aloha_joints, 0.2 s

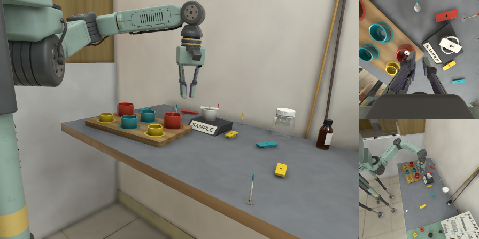R joints -41 102 77 109 76 99 64, 671 -113 134, 2 2 -100, 72 -70 0, 17. Torso joints 599. Base. Camera -43 -545 273, 81 52 -27, 55 -83 6
[-0.717, 1.788, 1.347, 1.897, 1.321, 1.722, 1.123, 0.14, 0.599, 0.000, 0.000, 0.000]

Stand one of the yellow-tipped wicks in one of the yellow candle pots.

[-0.578, 1.812, 1.392, 1.736, 1.386, 1.730, 1.261, 0.14, 0.599, 0.000, 0.000, 0.000]
